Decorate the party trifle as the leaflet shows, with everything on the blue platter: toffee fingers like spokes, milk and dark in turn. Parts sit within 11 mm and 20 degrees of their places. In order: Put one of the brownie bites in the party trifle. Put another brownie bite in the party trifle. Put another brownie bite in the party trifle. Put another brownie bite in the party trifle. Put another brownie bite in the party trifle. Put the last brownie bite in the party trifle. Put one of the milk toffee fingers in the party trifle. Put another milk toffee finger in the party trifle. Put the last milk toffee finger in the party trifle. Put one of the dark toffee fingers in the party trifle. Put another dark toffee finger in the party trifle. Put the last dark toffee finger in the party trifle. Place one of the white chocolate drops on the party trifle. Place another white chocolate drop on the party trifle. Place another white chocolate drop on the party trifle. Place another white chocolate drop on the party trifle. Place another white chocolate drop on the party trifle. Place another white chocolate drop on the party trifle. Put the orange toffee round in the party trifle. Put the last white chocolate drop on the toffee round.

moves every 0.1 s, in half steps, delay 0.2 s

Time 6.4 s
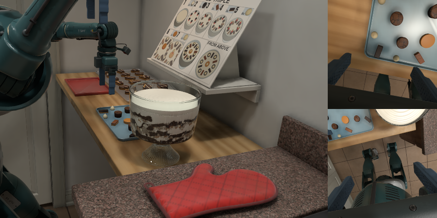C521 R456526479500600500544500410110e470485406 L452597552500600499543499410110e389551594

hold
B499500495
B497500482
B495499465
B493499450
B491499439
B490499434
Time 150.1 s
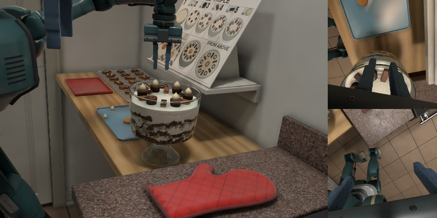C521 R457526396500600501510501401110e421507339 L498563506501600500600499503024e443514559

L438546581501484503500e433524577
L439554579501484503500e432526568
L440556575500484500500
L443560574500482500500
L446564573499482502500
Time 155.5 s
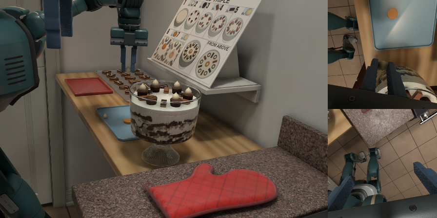C521 R457526396500600500510500401110e421507339 L477564501500600500599500511017e437513565

L541476400500514500500
L544484399498512499500
L542492403498512499500e538492403
L542500409499510497500
L538508420501508498500
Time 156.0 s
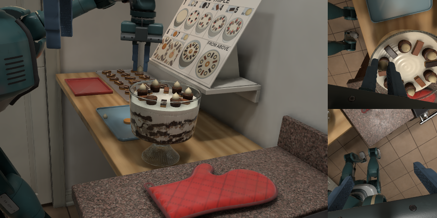C521 R457526396500600500510500401110e421507339 L488558474499600500600501498017e451510540

L529520436501506498500
L521530457498504499500
L512538479498502499500
L505542493
L500536500
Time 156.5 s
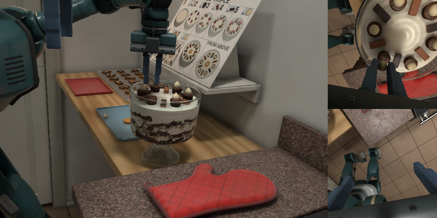C521 R457526396500600500510500401110e421507339 L495564459499600500600501493017e456514524

L501526503
L502516501
L500508500
hold
L500502500
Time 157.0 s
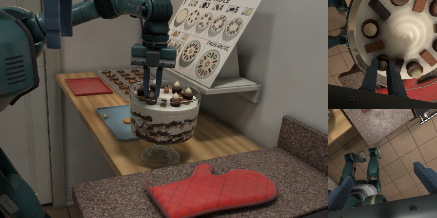C521 R457526396500600500510500401110e421507339 L495570459500600500600500493017e458516525

hold
hold
L500502500500500500507
hold
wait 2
L500496500
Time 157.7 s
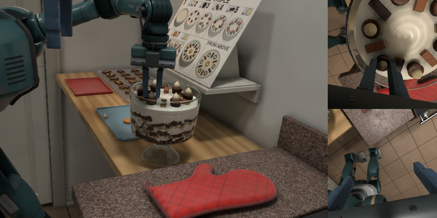C521 R457526396500600500510500401110e421507339 L495570459500600500600500493024e458516525

L500488500
L500476500
L500464500
L494458510500502500500
L486460531500504500500
